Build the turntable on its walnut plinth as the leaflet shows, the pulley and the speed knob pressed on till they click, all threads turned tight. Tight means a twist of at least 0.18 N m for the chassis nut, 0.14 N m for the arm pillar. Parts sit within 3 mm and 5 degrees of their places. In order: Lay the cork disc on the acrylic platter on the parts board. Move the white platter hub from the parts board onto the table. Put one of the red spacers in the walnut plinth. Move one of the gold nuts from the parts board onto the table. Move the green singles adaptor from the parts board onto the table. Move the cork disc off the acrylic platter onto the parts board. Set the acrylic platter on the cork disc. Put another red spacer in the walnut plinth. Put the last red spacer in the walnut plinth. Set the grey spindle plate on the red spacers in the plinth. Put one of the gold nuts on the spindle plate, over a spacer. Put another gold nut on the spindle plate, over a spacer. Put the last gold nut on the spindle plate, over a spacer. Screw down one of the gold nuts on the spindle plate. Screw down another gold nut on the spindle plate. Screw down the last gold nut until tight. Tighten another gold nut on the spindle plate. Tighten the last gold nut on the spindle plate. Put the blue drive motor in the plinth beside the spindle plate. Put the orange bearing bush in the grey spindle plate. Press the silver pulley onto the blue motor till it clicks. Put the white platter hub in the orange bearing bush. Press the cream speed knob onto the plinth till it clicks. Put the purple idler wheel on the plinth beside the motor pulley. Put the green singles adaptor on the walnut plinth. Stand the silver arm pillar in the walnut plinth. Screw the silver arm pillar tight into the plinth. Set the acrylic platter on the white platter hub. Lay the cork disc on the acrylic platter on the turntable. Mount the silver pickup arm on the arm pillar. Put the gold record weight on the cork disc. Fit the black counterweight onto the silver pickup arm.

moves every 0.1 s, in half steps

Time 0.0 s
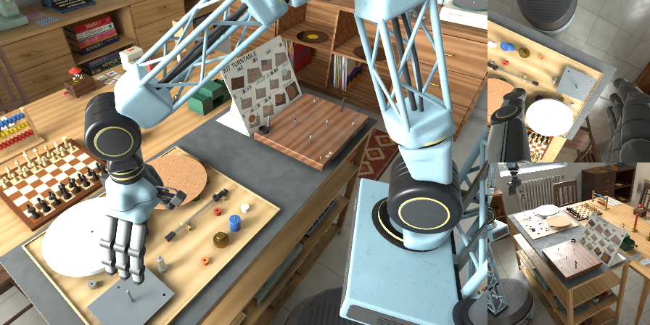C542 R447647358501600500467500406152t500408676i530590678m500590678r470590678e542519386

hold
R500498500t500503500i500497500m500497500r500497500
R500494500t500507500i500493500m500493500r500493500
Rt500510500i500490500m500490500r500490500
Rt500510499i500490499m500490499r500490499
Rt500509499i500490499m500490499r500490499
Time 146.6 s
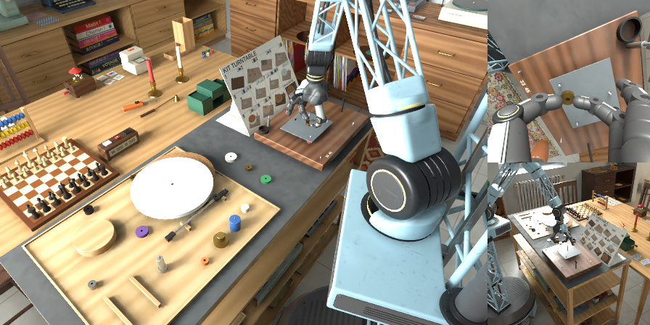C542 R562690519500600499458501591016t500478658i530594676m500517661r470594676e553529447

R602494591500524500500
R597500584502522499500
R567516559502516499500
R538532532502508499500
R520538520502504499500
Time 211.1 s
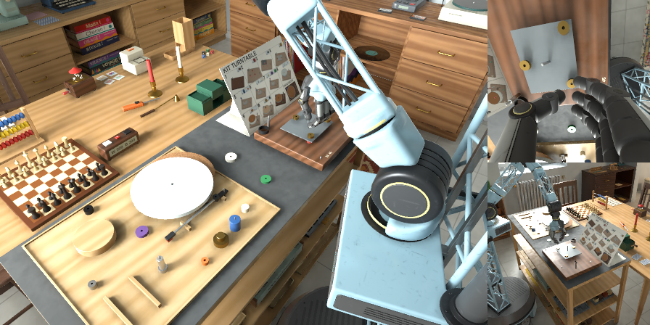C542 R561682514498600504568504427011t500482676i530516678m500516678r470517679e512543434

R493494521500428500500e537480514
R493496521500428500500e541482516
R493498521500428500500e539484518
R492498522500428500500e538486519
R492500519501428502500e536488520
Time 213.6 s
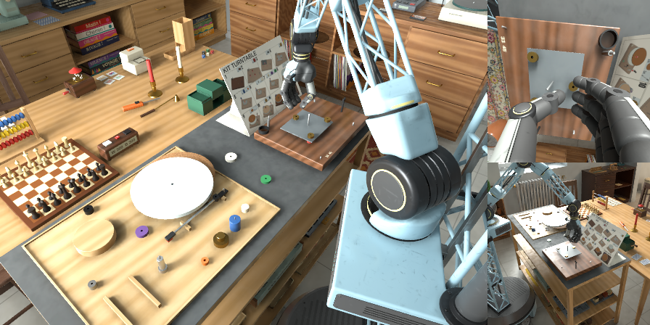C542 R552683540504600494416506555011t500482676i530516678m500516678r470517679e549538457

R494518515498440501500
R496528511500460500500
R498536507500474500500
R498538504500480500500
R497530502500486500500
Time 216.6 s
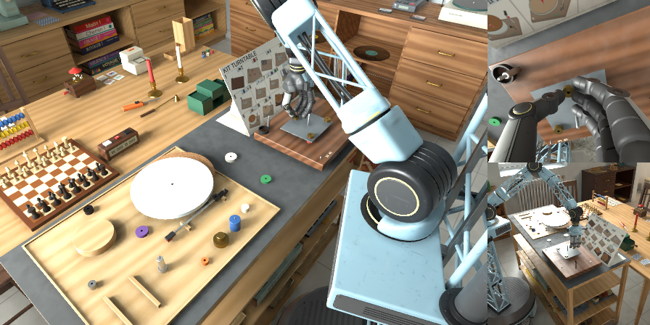C542 R551695543505600495583498556011t500481676i530516678m500516678r470517679e518558456

R500500500495404504500m500501500
R500500500495404504500e540476509
R499498498494402505500
R497498500494402505500
R500500500494402505500
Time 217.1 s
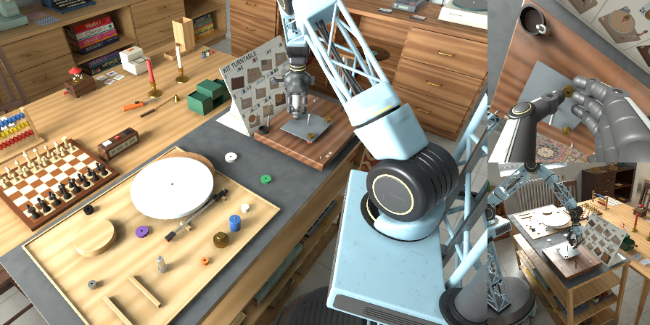C542 R551695543506600495508504600012t500481675i530516678m500517678r470517679e530551459

R500500500495400504500
R500500500494398505500
R500498500494398505500e544484511
R500498500494398505500
R498500497494398505500
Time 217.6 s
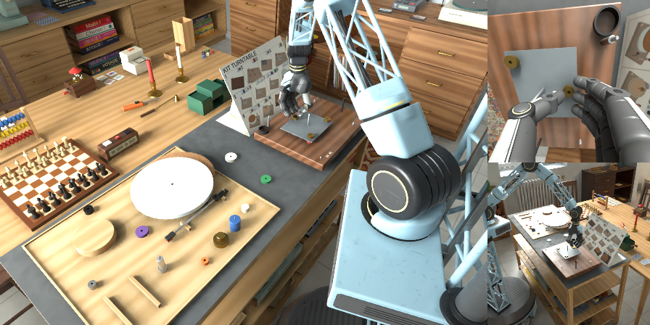C542 R551695543506600495424508564012t500481675i530516678m500517678r470517679e543546462

R499500498495398504500
R500498500495398504500
R499500498494398505500
R502500499494398505500
R503500500494398505500
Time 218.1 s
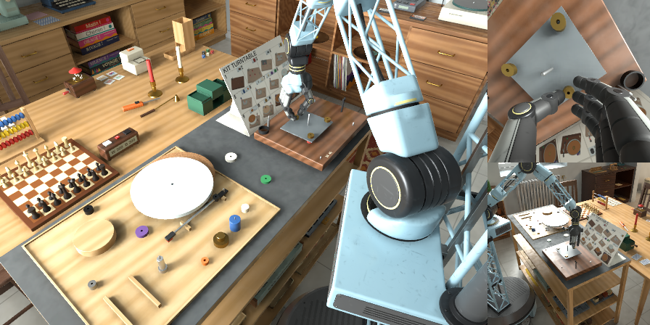C542 R551695542506600496403505475012t500481675i530516678m500517678r470517679e556544465

R500498500494398505500
R500498500494398505500e545500508
R500500500494398505500
R500500497494398505500
R502504499495418504500
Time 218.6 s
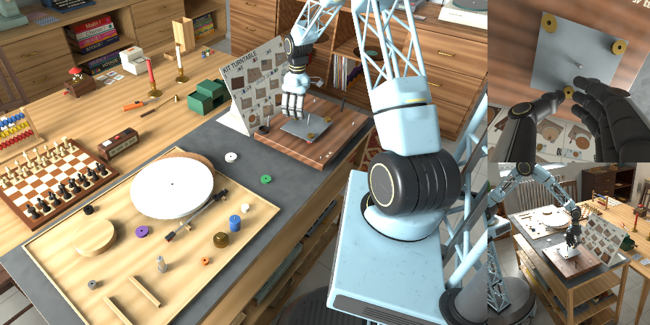C542 R551695542506600495465498407012t500481675i530516678m500517678r470517679e569543467

R502516499498458501500
R498522501500508500500
R497514500503558498500
R499508498506592498500t500500501
R497508500506604495500t500499502m500498500
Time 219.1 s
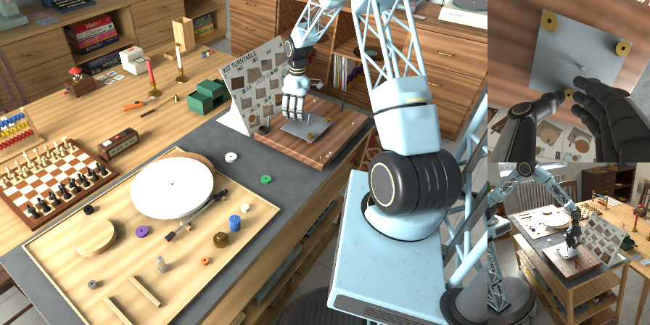C542 R551697542506600496449499414013t500481675i530516678m500518678r470517679e567544468

R500508500506606495500m500497500
R500508500506606495500t500500502m500496500
R500508500506606495500m500495500e443508492
R501508502505606496500t500501501m500494500e441512493
R501510502505604496500
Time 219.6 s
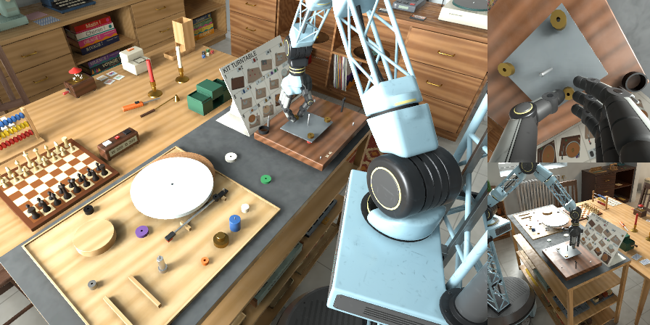C542 R551697542506600496400505492013t500481677i530516678m500517679r470517679e553545465

R501510502506604495500
R503510500506606495500
R502510499505586496500
R502510499502546496500
hold
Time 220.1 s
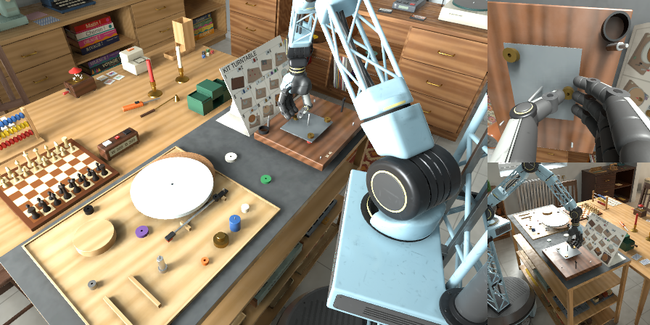C542 R551697543506600496423507563012t500480678i530516678m500516679r470517679e542548463

R502510499500504500500
hold
hold
R503510498502544499500
R504510499505586496500
